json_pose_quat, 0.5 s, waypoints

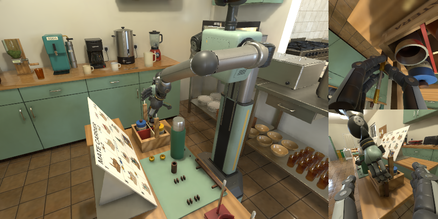R 449 -199 188, 50 87 -3, 87 -50 -1, 126, tips 0 -75 145, 23 74 147, 0 74 147, -23 74 147. L 508 -106 114, 24 -38 -89, 67 73 -13, 7, tips 0 11 145, 23 -3 145, 0 -13 148, -23 -3 145. Base. Camera 851 810 682, -38 -79 -48, -90 43 0
{"right": {"position": [0.449, -0.199, 0.188], "rotation": [0.350, -0.623, -0.357, -0.602], "gripper": 0.126, "thumb": [0.000, -0.075, 0.145], "index": [0.023, 0.074, 0.147], "middle": [0.000, 0.074, 0.147], "ring": [-0.023, 0.074, 0.147]}, "left": {"position": [0.508, -0.106, 0.114], "rotation": [0.182, 0.336, 0.913, -0.140], "gripper": 0.007, "thumb": [0.000, 0.011, 0.145], "index": [0.023, -0.003, 0.145], "middle": [0.000, -0.013, 0.148], "ring": [-0.023, -0.003, 0.145]}, "base": [0.000, 0.000, 0.000]}

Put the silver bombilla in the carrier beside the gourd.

{"left": {"gripper": 0.018, "thumb": [0.000, 0.018, 0.145], "index": [0.023, -0.011, 0.145], "middle": [0.000, -0.020, 0.147], "ring": [-0.023, -0.011, 0.145]}}
